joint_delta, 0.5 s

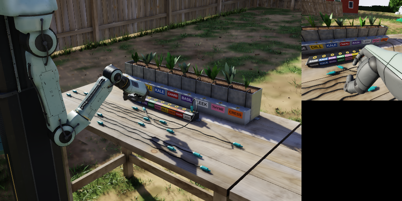R joints -79 -1 134 8 -87 37, 96 480 106, -43 29 -86, 56 83 0, 22, tips 22 27 129, 22 85 130, 8 52 89, -14 49 80. Torso joints 640. Base. Camera 1254 -639 760, -63 67 -38, 74 68 -3

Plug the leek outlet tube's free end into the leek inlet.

R455536338443633550501t500500500i500500500m500500500r500500500 B500500500
